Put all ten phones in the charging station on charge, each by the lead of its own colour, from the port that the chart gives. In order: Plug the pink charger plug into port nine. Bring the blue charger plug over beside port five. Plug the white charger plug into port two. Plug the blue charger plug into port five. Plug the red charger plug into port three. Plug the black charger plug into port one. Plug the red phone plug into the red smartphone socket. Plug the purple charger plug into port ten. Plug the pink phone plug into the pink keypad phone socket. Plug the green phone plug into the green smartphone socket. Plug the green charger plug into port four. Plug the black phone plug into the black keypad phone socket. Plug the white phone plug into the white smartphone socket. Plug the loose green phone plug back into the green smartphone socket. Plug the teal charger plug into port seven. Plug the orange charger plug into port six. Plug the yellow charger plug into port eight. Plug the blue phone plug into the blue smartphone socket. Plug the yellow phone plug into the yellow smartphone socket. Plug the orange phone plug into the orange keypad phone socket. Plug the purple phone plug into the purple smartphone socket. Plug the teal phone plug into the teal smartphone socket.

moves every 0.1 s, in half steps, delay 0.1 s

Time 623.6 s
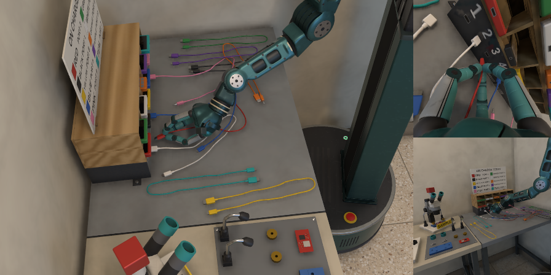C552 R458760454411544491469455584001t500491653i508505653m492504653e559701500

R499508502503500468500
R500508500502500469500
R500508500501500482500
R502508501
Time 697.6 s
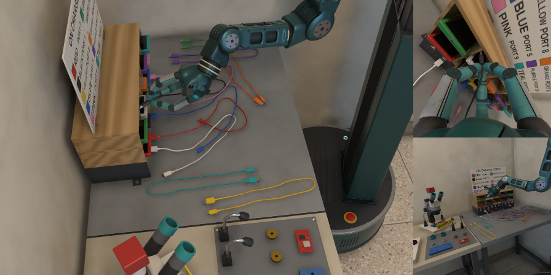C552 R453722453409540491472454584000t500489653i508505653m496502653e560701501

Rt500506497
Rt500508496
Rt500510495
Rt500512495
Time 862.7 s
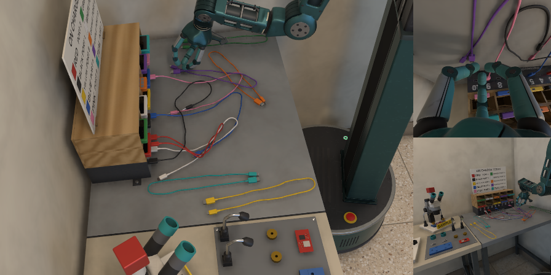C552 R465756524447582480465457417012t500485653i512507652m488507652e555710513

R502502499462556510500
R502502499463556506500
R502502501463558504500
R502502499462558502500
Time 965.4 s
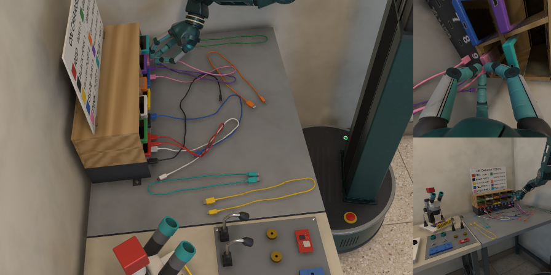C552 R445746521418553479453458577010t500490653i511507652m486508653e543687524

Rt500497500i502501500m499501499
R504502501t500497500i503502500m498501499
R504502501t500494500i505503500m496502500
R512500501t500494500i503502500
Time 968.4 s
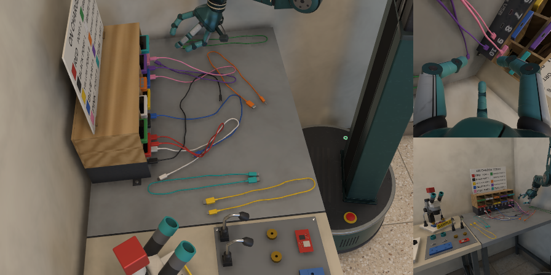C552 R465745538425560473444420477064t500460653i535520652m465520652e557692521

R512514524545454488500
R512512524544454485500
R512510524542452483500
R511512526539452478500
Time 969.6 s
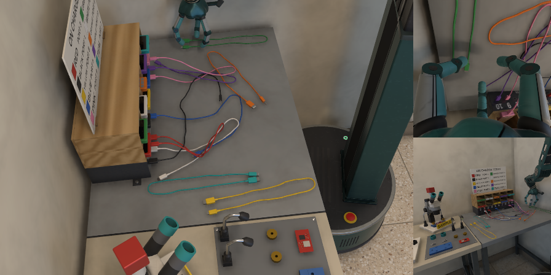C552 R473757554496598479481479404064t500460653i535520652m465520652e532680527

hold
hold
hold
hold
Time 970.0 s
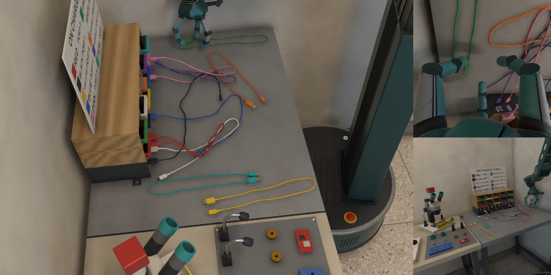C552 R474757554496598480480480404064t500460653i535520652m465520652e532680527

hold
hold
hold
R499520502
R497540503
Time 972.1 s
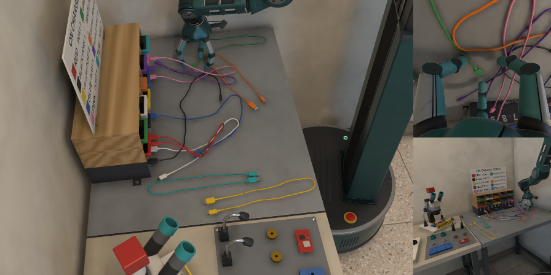C552 R477764533496598480480480404064t500460652i535520652m465520652e538686516

R502500486
R498496506
R498482514
R498466514
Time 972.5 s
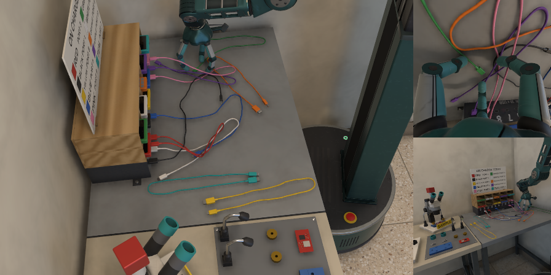C552 R477764531496598480480480404064t500460653i535520652m465520652e539686516

R500452508
R499446502
R500464500
hold
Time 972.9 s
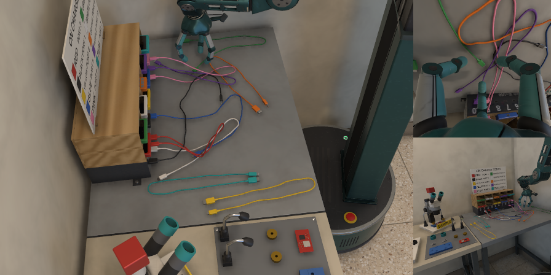C552 R477754533496598480480479404064t500460653i535520652m465520652e541687516

R500500500
hold
hold
hold
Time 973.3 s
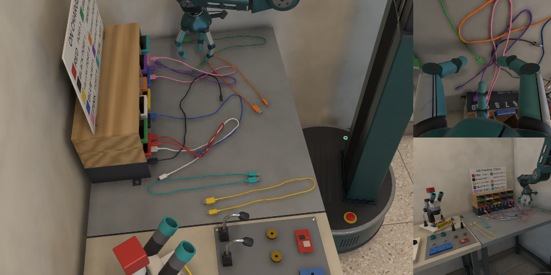C552 R477753533496598480480479404064t500460653i535520652m465520652e541687516

hold
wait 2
R497508472
R495518443
R497524431
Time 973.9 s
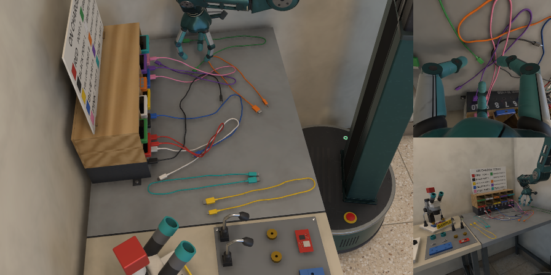C552 R477754529496598480480479404064t500460653i535520652m465520652e540687514

R498524435
R497530460
R497536487
R500532500
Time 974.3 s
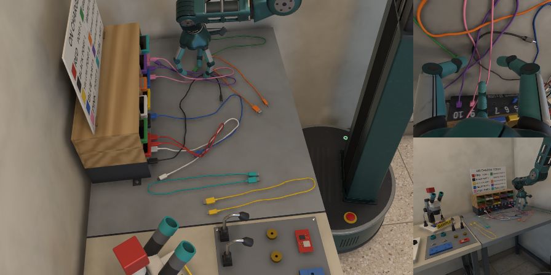C552 R476760518496598480480480404064t500460653i535520652m465520652e539686511

R499522502
R490510507
R480502511
R475502516
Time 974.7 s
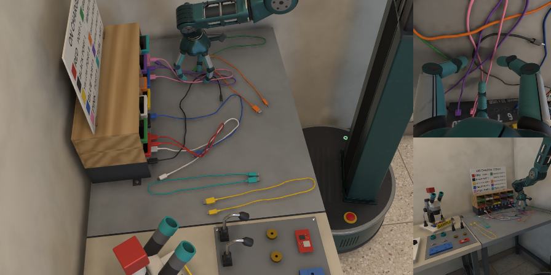C552 R475764519496598480480479404063t500460652i535520652m465520652e536684512

R475502516
R479500517
R485500517t500498500
R487500517
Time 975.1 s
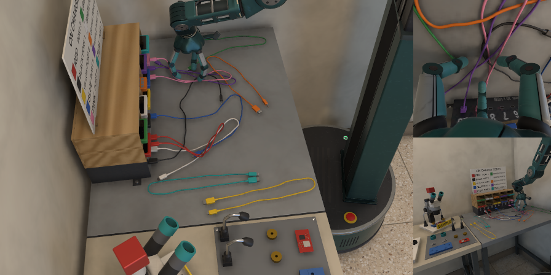C552 R470764522496598480480480404063t500461652i535520652m465520652e530681513

R489500516t500498501
R495498505t500497501
R504494493
R510482488
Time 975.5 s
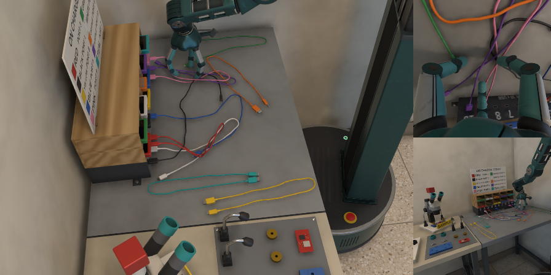C552 R469764524496598480480480404064t500459653i535520652m465520652e529680514

R507468490t500501500
R504452493
R501446496
R500464500
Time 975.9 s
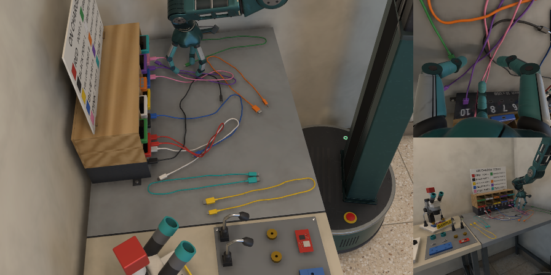C552 R470756522496598480480480404064t500459653i535520652m465520652e534683513

hold
hold
hold
hold
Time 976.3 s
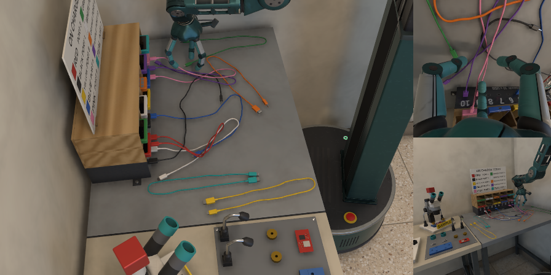C552 R470753522496598480480479404064t500459653i535520652m465520652e534683513

hold
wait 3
R492504506495518503500t500503500i498499500m502499500
R484508512490536506500t500509500i493496500m507496500
R479512517488546505500t500513500i490494500m510494500
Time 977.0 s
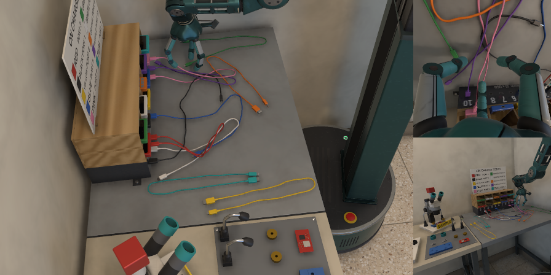C552 R468754523491597477469476408058t500463653i533519652m467519652e532682514

R479512515489542503500t500513500i490494500m510494500
R487506509493526502500t500513500i490494500m511494500
Rt500513500i490494500m510494500
R500500500500502500500t500506500i489494500m510494500
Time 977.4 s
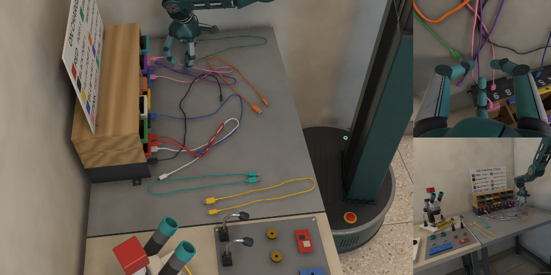C552 R465756526485596475452470418024t500482653i519511653m482510653e529680517

Rt500505500i495497500m505497500
Ri496497500m504498500
Rt500506498i496498498m504497498
R500498500t500501500i498499500m502499500
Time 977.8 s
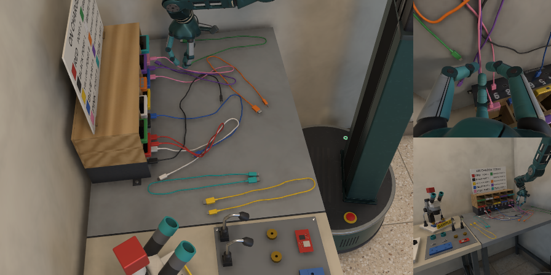C552 R465756526485596475451471418011t500487652i513507652m488507652e529679517

Rt500499500e504514499
Re506526500
Re506534500
Re504536499
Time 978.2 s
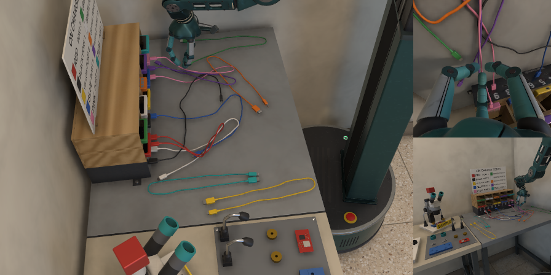C552 R465755526485596475451471418013t500485653i513507653m488507653e530684517

R500500500e504534499
R500502500e502526501
Re500514500
R500500500
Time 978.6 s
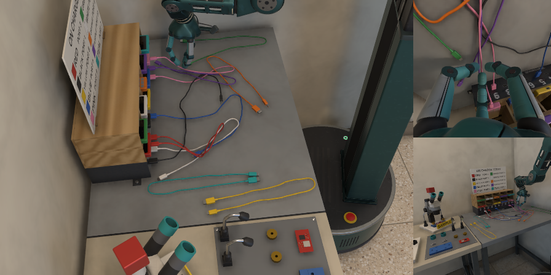C552 R465756526485596475451471418013t500485653i513507653m488507653e530690517

hold
hold
hold
R506502516501510498500
R512502530501522496500
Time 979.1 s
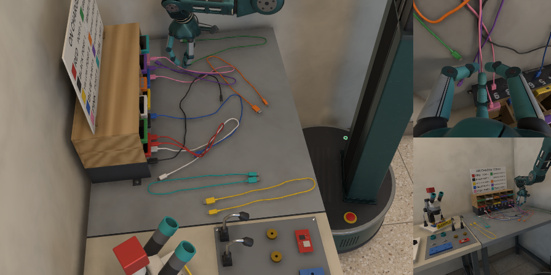C552 R465756527485596475449471419013t500485653i513507653m488507653e530689517

R512502530500538492500
R507500521501552490500
R504500514501560488500
R504500509502562486500
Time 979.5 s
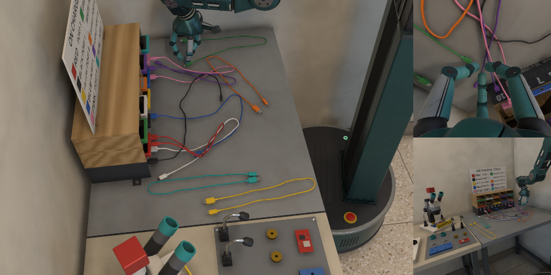C552 R467756532483597481423476442013t500485653i513507653m488507653e527687520

R504500509502562486500
R504500509501562488500
R503500511501562488500
R503500511502560486500
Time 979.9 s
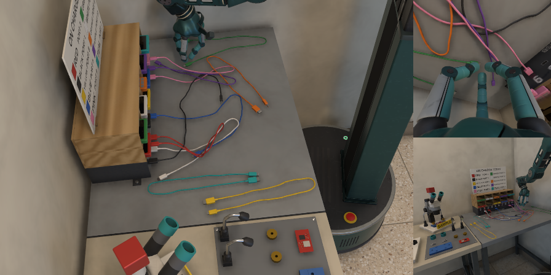C552 R468756534487599491402486488013t500485653i513507653m488507653e522682523

R503500511502560486500
R504500509501562488500
R503500511503562488500
R506500514501560488500
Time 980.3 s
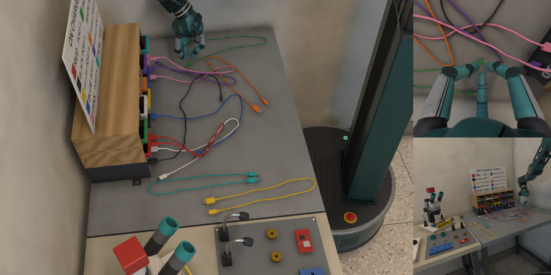C552 R469756536493600497404494526013t500485653i513507653m488507653e516675527

R509500521501550490500
R509502527500536492500
R507500521501520496500
hold
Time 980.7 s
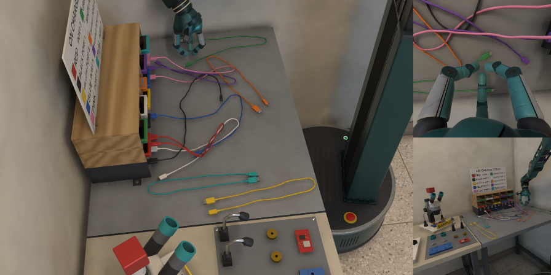C552 R470756541498600499415499552013t500485653i513507653m488507653e513670532

hold
hold
Ri505503500m499501500
hold
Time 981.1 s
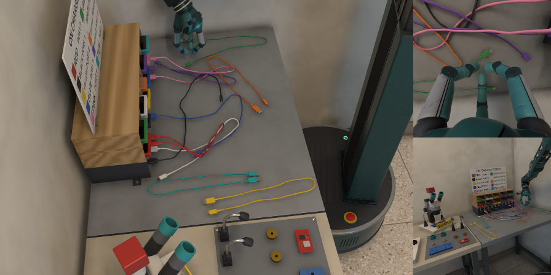C552 R471756541498600499415498552013t500485653i514508653m487507653e514671532

hold
Ri505503500
Ri505503500
Ri506503500
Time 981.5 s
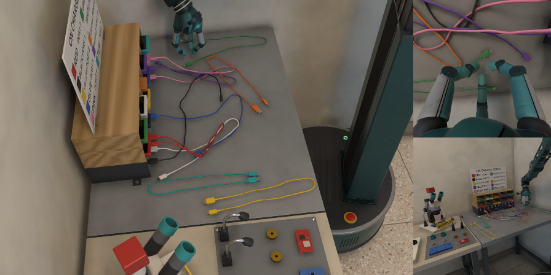C552 R471756541498600499415498552020t500485653i521512653m486508653e514671532

hold
hold
hold
R498502491499500504500
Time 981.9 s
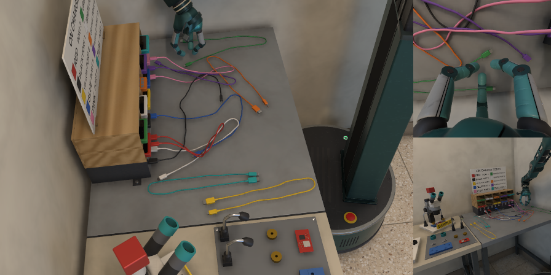C552 R471756541497600499415498552022t500485653i524514653m486508653e514671532

R501502482500502506500
R502500484
hold
hold
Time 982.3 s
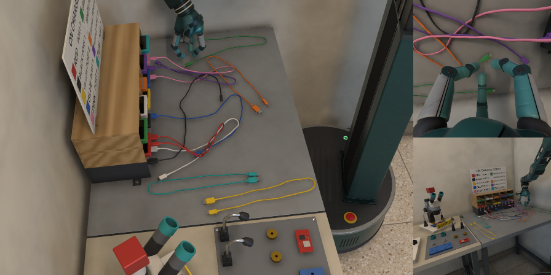C552 R471756538495600499415496553022t500485653i524514653m486508653e518677529

hold
hold
hold
R500504500
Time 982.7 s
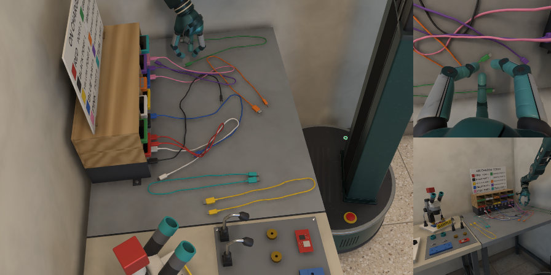C552 R471757539495600499415496553022t500485653i524514653m486508653e518677529

R500518500e500518500
R500532500e502538501
R500540500e502546499
R498532501e500534500
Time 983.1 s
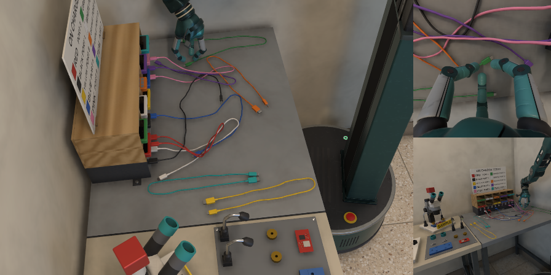C552 R471762538495600499415496553022t500485653i524514653m486508653e518682529

R500518500e500520500
hold
hold
hold
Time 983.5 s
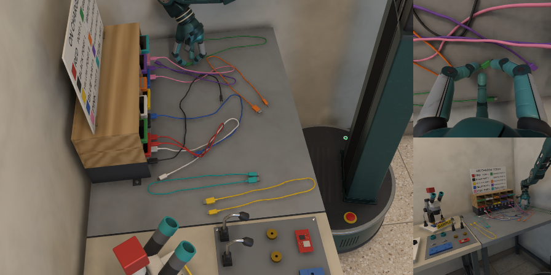C552 R471765538495600499415496553022t500485653i524514653m486508653e518685529

hold
R500504500499498502500
R498508499
R500508500
R500506500
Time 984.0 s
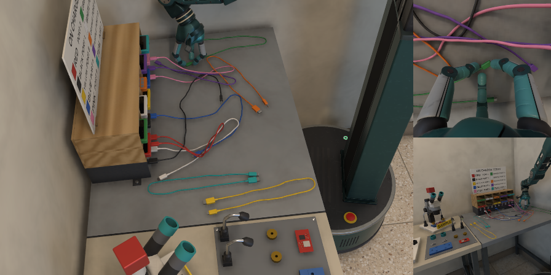C552 R471766538494600499415495552022t500485653i524514653m486508653e518685529

R500508500
hold
R502506501i498499499
hold
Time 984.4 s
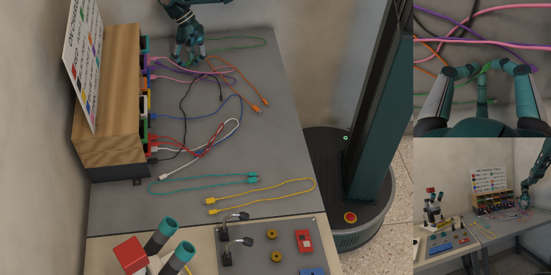C552 R470766538494600499415495552022t500485652i524514652m486508653e517684530

Ri497498499
hold
Ri498499500
Ri500500501m499501499
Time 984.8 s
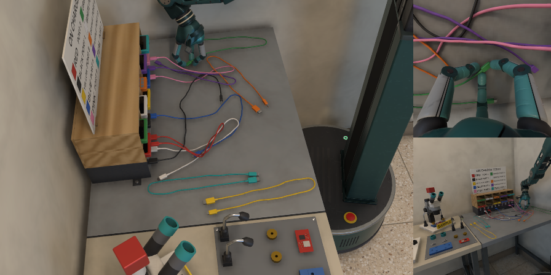C552 R470766538494600499415495552020t500486652i522513652m487508653e517684530

Ri501501502
Ri502501502m499501500
Ri502501502m500500501
Ri502501500
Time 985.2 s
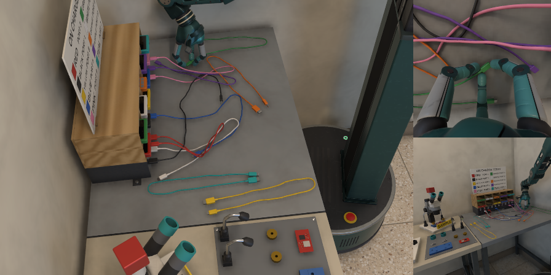C552 R471766538494600499415495552023t500486652i524514654m485508652e517684530

Rt500506501i501501499m505497501
Ri501501498m505497500
R500506500i499499498m505497500
Rm505497500
